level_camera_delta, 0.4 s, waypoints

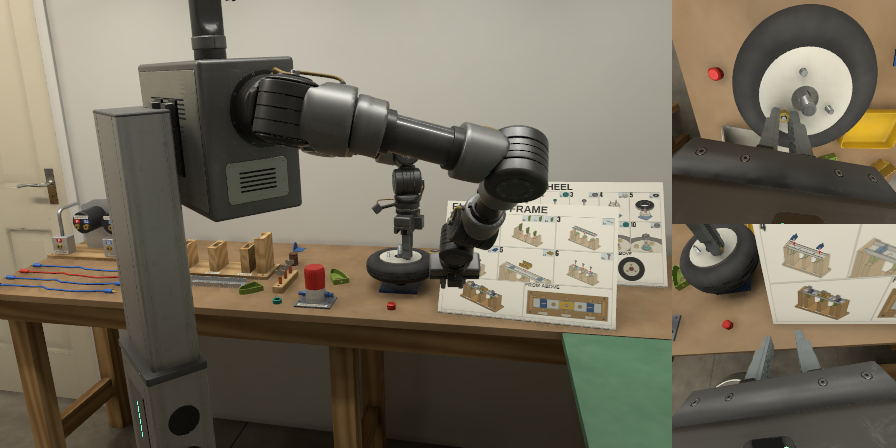R 255 529 1320, 9 71 70, 99 0 -12, 30. L 177 534 1570, 0 100 0, 37 0 93, 13. Base. Camera 1444, -1 27 96, 100 5 0

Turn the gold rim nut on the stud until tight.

R500500500 L500499500500611500487
